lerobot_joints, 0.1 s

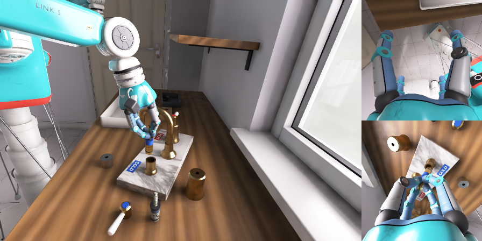R joints 92 136 -105 116 92 -62 -105, 256 -645 157, 25 -17 -95, -19 96 -22, 3, tips 0 -8 123, 10 0 123, 0 9 123, -7 0 123. L joints 108 42 -70 95 -68 98 -11, 412 74 299, 0 0 -100, 0 -100 0, 126, tips 0 73 123, 73 0 123, 0 -73 123, -73 0 123. Torso joints 403. Base. Camera 46 -966 379, 63 64 -44, 74 -67 9
{"right_j1.pos": 91.7, "right_j2.pos": 136.4, "right_j3.pos": -104.8, "right_j4.pos": 116.2, "right_j5.pos": 91.8, "right_j6.pos": -62.3, "right_j7.pos": -105.1, "right_grip.pos": 3, "right_thumb_x.pos": 0.0, "right_thumb_y.pos": -7.8, "right_thumb_z.pos": 122.6, "right_index_x.pos": 9.7, "right_index_y.pos": 0.0, "right_index_z.pos": 123.2, "right_middle_x.pos": 0.0, "right_middle_y.pos": 8.8, "right_middle_z.pos": 122.8, "right_ring_x.pos": -6.7, "right_ring_y.pos": 0.0, "right_ring_z.pos": 123.2, "left_j1.pos": 108.2, "left_j2.pos": 42.2, "left_j3.pos": -69.9, "left_j4.pos": 95.3, "left_j5.pos": -67.7, "left_j6.pos": 97.7, "left_j7.pos": -11.4, "left_grip.pos": 100, "left_thumb_x.pos": 0.0, "left_thumb_y.pos": 72.7, "left_thumb_z.pos": 123.1, "left_index_x.pos": 72.8, "left_index_y.pos": 0.0, "left_index_z.pos": 123.1, "left_middle_x.pos": 0.0, "left_middle_y.pos": -72.8, "left_middle_z.pos": 123.1, "left_ring_x.pos": -72.8, "left_ring_y.pos": 0.0, "left_ring_z.pos": 123.1, "t1.pos": 403.3, "forward.pos": 0.0, "left.pos": 0.0, "turn_left.pos": 0.0}

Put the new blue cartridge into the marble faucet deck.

{"right_j1.pos": 90.7, "right_j2.pos": 134.7, "right_j3.pos": -106.1, "right_j4.pos": 116.4, "right_j5.pos": 89.6, "right_j6.pos": -60.7, "right_j7.pos": -102.5, "right_grip.pos": 0, "right_thumb_x.pos": 0.0, "right_thumb_y.pos": 0.7, "right_thumb_z.pos": 117.7, "right_index_x.pos": -5.1, "right_index_y.pos": 1.0, "right_index_z.pos": 115.0, "right_middle_x.pos": 2.0, "right_middle_y.pos": -5.0, "right_middle_z.pos": 115.0, "right_ring_x.pos": 6.3, "right_ring_y.pos": 1.0, "right_ring_z.pos": 116.1, "left_j1.pos": 108.2, "left_j2.pos": 42.2, "left_j3.pos": -69.9, "left_j4.pos": 95.3, "left_j5.pos": -67.7, "left_j6.pos": 97.7, "left_j7.pos": -11.4, "left_grip.pos": 100, "left_thumb_x.pos": 0.0, "left_thumb_y.pos": 72.7, "left_thumb_z.pos": 123.1, "left_index_x.pos": 72.8, "left_index_y.pos": 0.0, "left_index_z.pos": 123.1, "left_middle_x.pos": 0.0, "left_middle_y.pos": -72.8, "left_middle_z.pos": 123.1, "left_ring_x.pos": -72.8, "left_ring_y.pos": 0.0, "left_ring_z.pos": 123.1, "t1.pos": 403.3, "forward.pos": 0.0, "left.pos": 0.0, "turn_left.pos": 0.0}
